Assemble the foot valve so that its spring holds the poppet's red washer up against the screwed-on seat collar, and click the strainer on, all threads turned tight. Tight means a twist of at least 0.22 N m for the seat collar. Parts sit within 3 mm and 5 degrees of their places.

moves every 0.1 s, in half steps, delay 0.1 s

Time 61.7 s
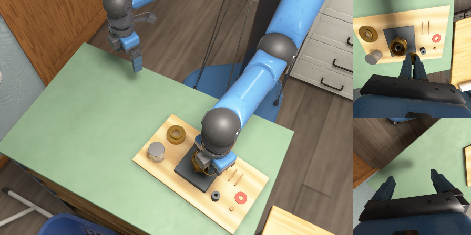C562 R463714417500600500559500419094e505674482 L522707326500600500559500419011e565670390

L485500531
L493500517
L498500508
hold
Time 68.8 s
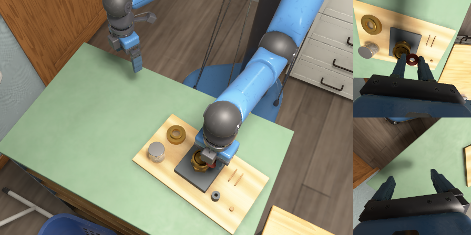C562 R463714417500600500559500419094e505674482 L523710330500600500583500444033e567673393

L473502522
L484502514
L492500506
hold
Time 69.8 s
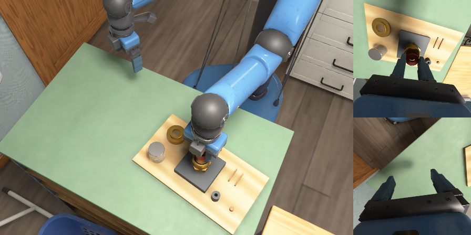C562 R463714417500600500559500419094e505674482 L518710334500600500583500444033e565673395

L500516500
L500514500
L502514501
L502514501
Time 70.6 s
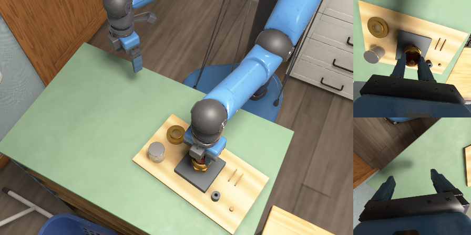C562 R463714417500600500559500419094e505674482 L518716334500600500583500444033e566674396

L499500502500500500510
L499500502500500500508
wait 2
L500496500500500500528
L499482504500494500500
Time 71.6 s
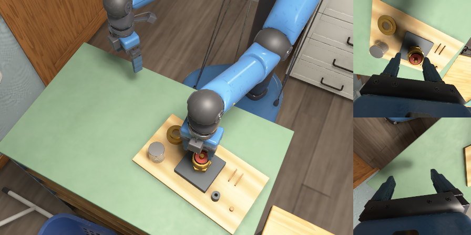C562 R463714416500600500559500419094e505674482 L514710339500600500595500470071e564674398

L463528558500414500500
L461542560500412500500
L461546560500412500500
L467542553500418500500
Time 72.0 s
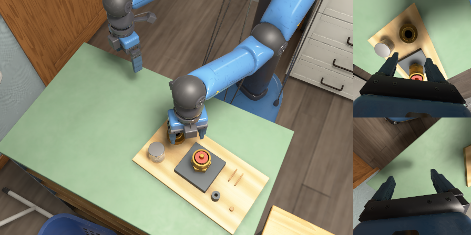C562 R463714417500600500559500419094e505674482 L507717351500600500596500527071e563676404

L473538546500428500500
L478526533499448502500
L486516521499468502500
L492508512500482500500
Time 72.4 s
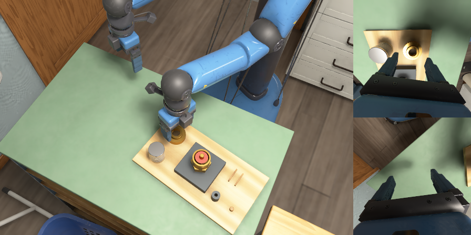C562 R463714417500600500559500419094e505674482 L501725360500600499573500568071e563678409

hold
L500500500501498502500
hold
L500500500500500500500
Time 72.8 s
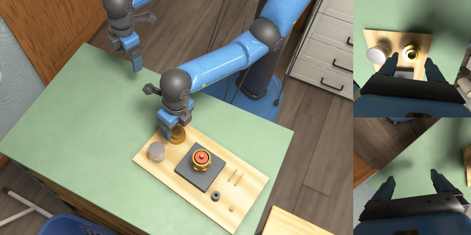C562 R463714417500600500559500419094e505674482 L500725361500600500569500572071e563678409

hold
hold
hold
L500514500
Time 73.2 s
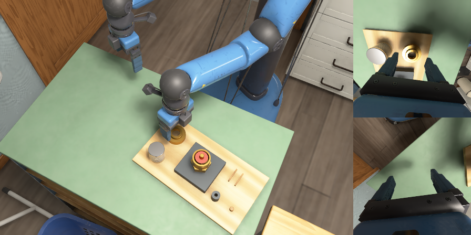C562 R463714417500600500559500419094e505674482 L500725361500600500569500572071e563678409

L501530498
L501538498
L500538500
L500534500
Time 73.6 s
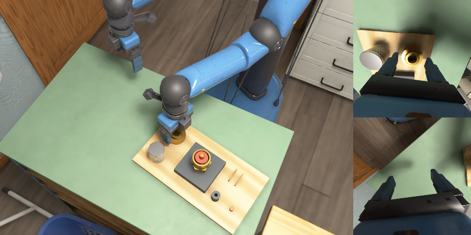C562 R463714417500600500559500419094e505674482 L500732360500600500569500572071e563678409

L500528500
L500514500
hold
hold
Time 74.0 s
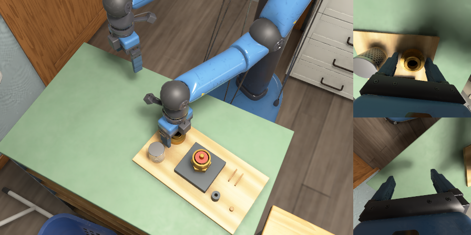C562 R463714417500600500559500419094e505674482 L500737360500600500569500572071e563678410

L502500501500500500481
hold
hold
hold
hold
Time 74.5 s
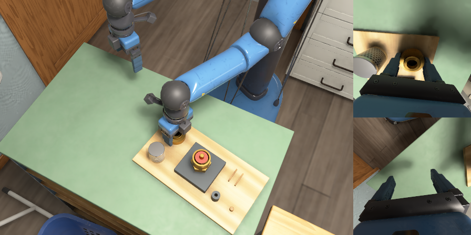C562 R463714417500600500559500419094e505674482 L500737360500600500569500572059e563678410

hold
hold
L499498502500500500490
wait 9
L500476500
L503452497500494500500
L514432479500466500500
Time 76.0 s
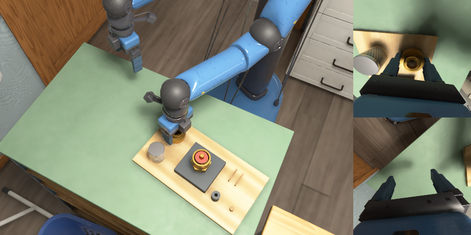C562 R463714416500600500559500419094e505674482 L500734360500600500569500573058e563678410

L528420460500436500500
L535416448500416500500
L539424442500408500500
L539438442500410500500
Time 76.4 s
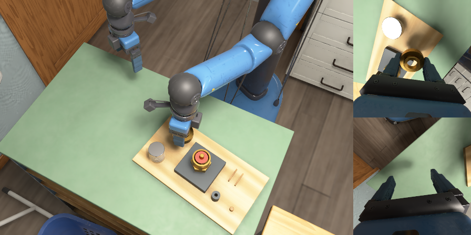C562 R463714417500600500559500419094e505674482 L506717351500600500524500597058e563677406

L538456446500414500500
L535478448500416500500
L532496451500420500500
L527502462500436500500
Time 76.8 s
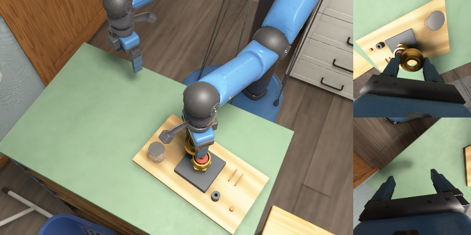C562 R463714417500600500559500419094e505674482 L515709339500600500459500591058e564674398

L520502474500458500500
L510500488498478499500
L503498497
L500498500
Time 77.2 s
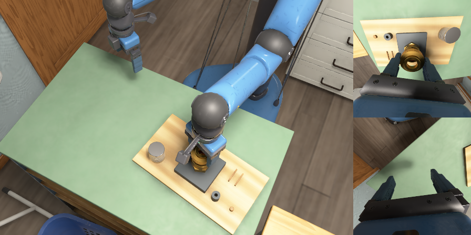C562 R463714416500600500559500419094e505674482 L518710334500600500435500576058e565673395

L500498500500500500500
hold
hold
hold
L499514502
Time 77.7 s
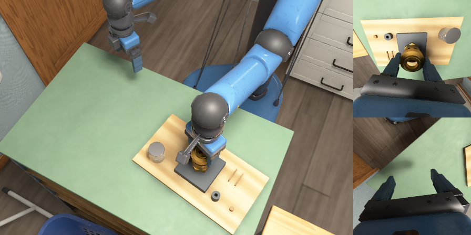C562 R463714416500600500559500419094e505674482 L518710334500600500435500576058e565673395

L501528502501500498500
L501528502
L500520500
L500510500
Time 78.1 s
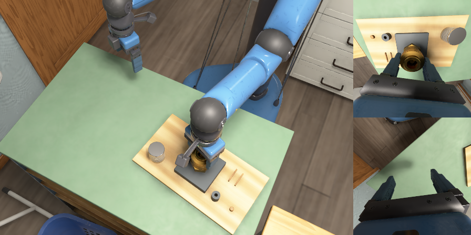C562 R463714417500600500559500419094e505674482 L518715334501600500435500576058e565674396

L501502502
hold
hold
L501498502500522500500
L501498502500546500500
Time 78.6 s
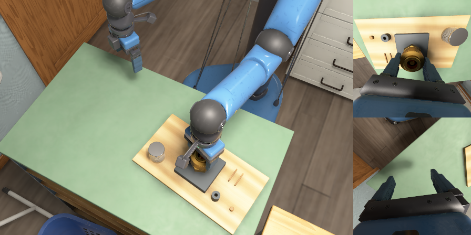C562 R463714416500600500559500419094e505674482 L518716334500600500437500578058e565674396

L501498502500574500500
L501498502502598501500
L501498502502606501500
L501498502502608501500
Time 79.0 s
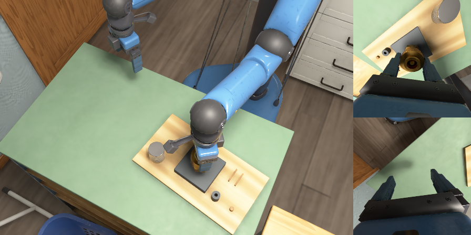C562 R463714416500600500559500419094e505674482 L518716334500600500494500600058e565674396

L501498502502608501500
L501498502502608501500
L501498502502608501500
L501498502502608501500
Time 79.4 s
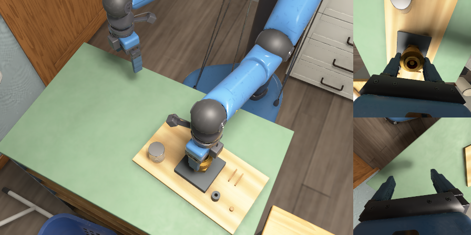C562 R463714416500600500559500419094e505674482 L518716334500600500569500572058e566674396

L501498502501608498500
L501498502501608498500
L501498502501608498500
L501498502501608498500
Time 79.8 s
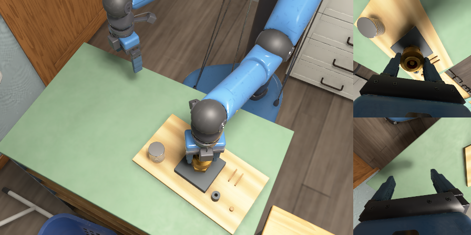C562 R463714416500600500559500419094e505674482 L518716334500600500600500497058e566674396

L501498502501608498500
L501498502501608498500
L501498502501608498500
L501498502501608498500
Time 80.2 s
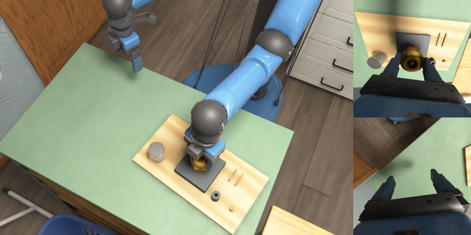C562 R463714416500600500559500419094e505674482 L518716334500600500565500424058e566674396

L501498502501608498500
L501498502500608500500
L501498502500608500500
L501498502500608500500
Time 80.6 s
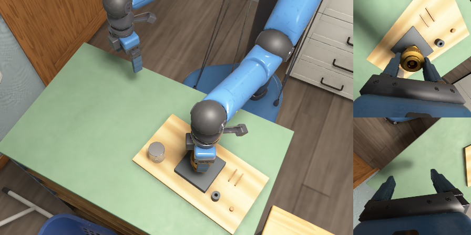C562 R463714416500600500559500419094e505674482 L518716334500600500478500402058e566674396

L501498502500610500500
L501498502500610500500
L501498502500608500500
L501498502500604500500
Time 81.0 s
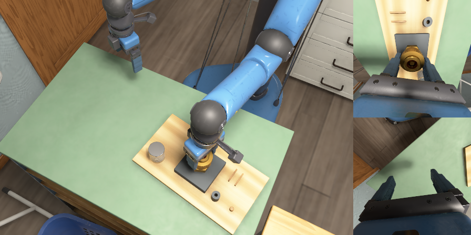C562 R463714416500600500559500419094e505674482 L518717334500600500418500442058e566674396

L501498502500582500500
L501498502500558500500
L501498502500530500500
L501498502500510500500
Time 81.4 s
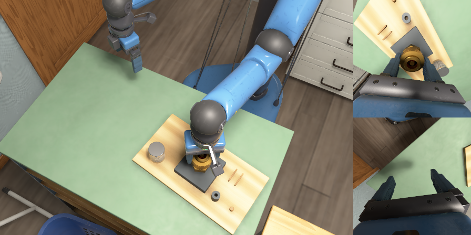C562 R463714416500600500559500419094e505674482 L518717334500600500400500494058e565674396

hold
hold
L501500502500498500510
L501500502500498500508
hold
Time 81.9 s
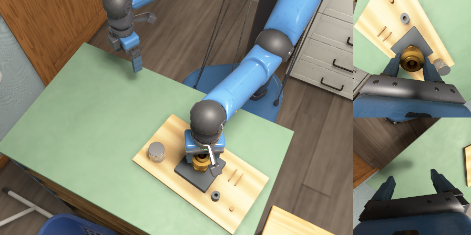C562 R463714416500600500559500419094e505674482 L518717334500600500400500496058e565674396

hold
L500498500500486500500
L500498500500462500500
L500498500500436500500
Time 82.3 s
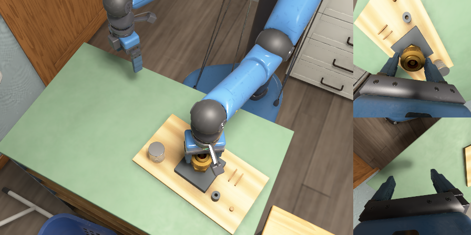C562 R463714417500600500559500419094e505674482 L518717334500600500401500487066e566674396

L500498500500410500500
L500498500500396500500
L500498500500392500500
L500500500498390499500
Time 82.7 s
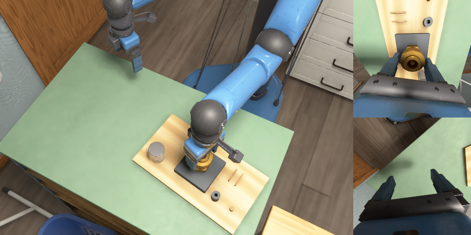C562 R463714417500600500559500419094e505674482 L518716334500600501432500427066e566674396

L500500500498392499500
L500500500500392500500
L500498500500392500500
L500498500500392500500
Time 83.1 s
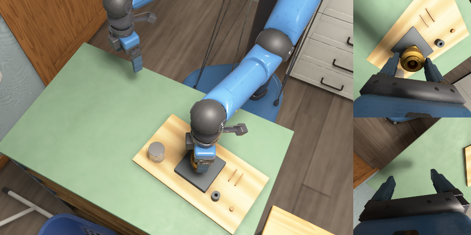C562 R463714417500600500559500419094e505674482 L518716334500600500519500402066e565674396

L500500500500392500500
L502500501500392500500
L502498501500392500500
L500498500500392500500
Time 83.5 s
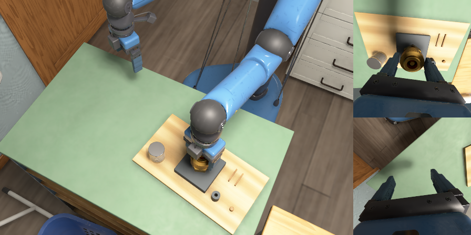C562 R463714417500600500559500419094e505674482 L518716334500600500580500440066e565674396

L500500500500392500500
L499500502500392500500
L499500502500390500500
L500500500500390500500
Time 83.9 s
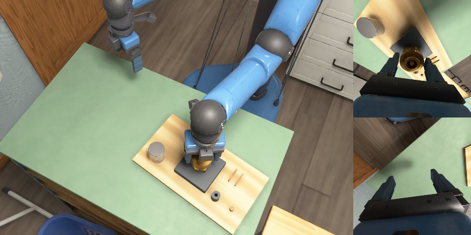C562 R463714417500600500559500419094e505674482 L518716334500600500598499519066e565674396

L500500500500392500500
L500498500498392499500
L502498501498392499500
L502500501500392500500
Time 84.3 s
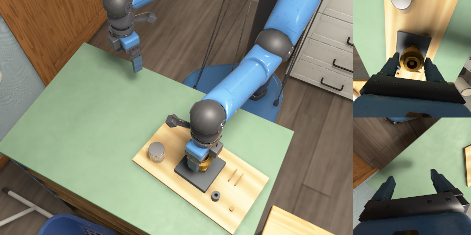C562 R463714417500600500559500419094e505674482 L518716334501600500552500585066e565674396

L500500500500392500500
L500498500500404500500
L499500502500424500500
L500500500500450500500
